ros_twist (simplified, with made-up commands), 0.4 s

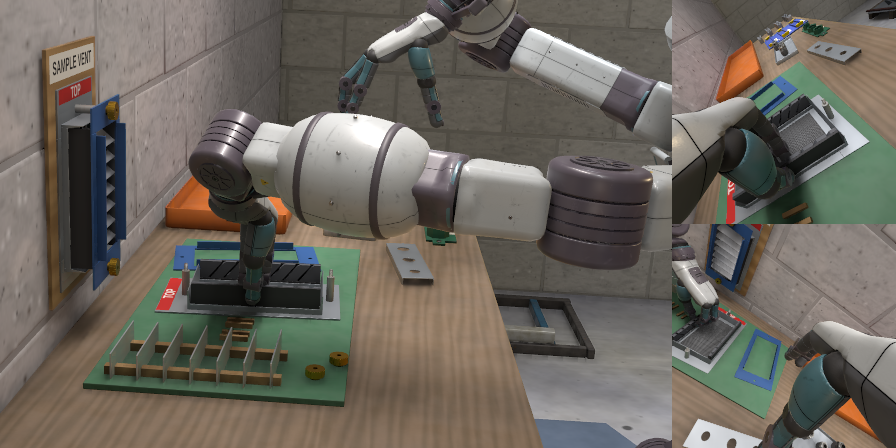R 700 -17 258, 0 0 -100, 100 0 0, 119, tips 21 -14 152, 30 130 154, 6 130 155. L 888 259 45, 0 -3 -100, 1 100 -3, 4, tips 21 -46 153, 29 -70 154, 6 -69 154. Base. Camera 757 1595 512, 2 -96 -26, -100 -3 5

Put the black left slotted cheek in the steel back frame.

right_twist: {linear: {x: 0.000, y: 0.000, z: 0.000}, angular: {x: 0.00, y: 0.00, z: 0.00}}
right_gripper: {position: 0.119}
right_thumb: {thumb_x: 0.000, thumb_y: 0.000, thumb_z: 0.000}
right_index: {index_x: 0.000, index_y: 0.000, index_z: 0.000}
right_middle: {middle_x: 0.000, middle_y: 0.000, middle_z: 0.000}
left_twist: {linear: {x: 0.000, y: 0.000, z: -0.001}, angular: {x: 0.00, y: 0.00, z: 0.00}}
left_gripper: {position: 0.005}
left_thumb: {thumb_x: 0.000, thumb_y: 0.043, thumb_z: 0.015}
left_index: {index_x: 0.000, index_y: -0.029, index_z: 0.010}
left_middle: {middle_x: -0.001, middle_y: -0.022, middle_z: 0.009}
cmd_vel: {linear: {x: 0.000, y: 0.000}, angular: {z: 0.000}}
